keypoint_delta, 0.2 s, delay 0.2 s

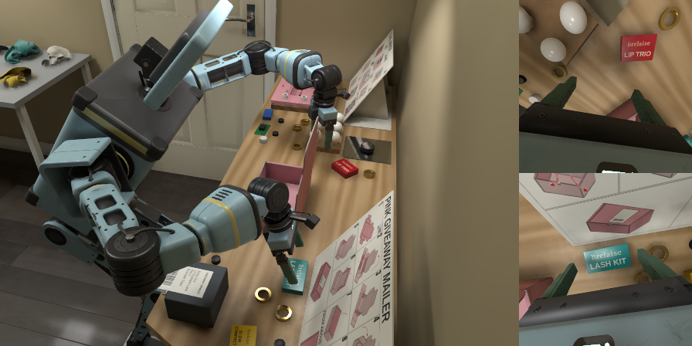R 88 777 694, 34 94 -7, -20 0 -98, 110. L 203 731 1189, 0 100 0, 28 0 -96, 99. Base. Camera 844, 0 59 80, 100 0 0

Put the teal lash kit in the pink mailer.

R502528500502500498497500499 L529501487511499505490499497 B500500500
